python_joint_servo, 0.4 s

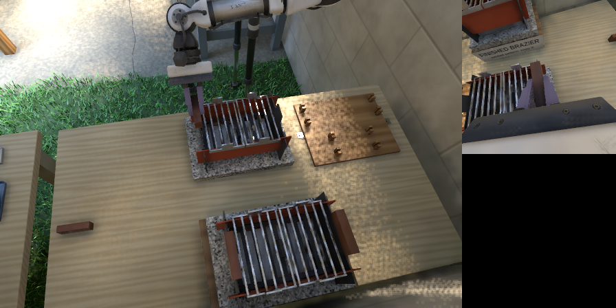R joints -41 107 86 135 120 85 -99, 695 -161 205, 71 0 -70, 0 -100 0, 19. Torso joints 631. Base. Camera 1128 -167 824, -42 11 -90, 19 98 3
arm.servo_j([-0.716, 1.873, 1.497, 2.350, 2.099, 1.492, -1.723])
arm.gripper.move(0.019)
torso.move(0.631)
base.move(0.000, 0.000, 0.000)

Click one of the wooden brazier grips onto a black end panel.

arm.servo_j([-0.713, 1.855, 1.537, 2.355, 2.138, 1.485, -1.740])
arm.gripper.move(0.000)
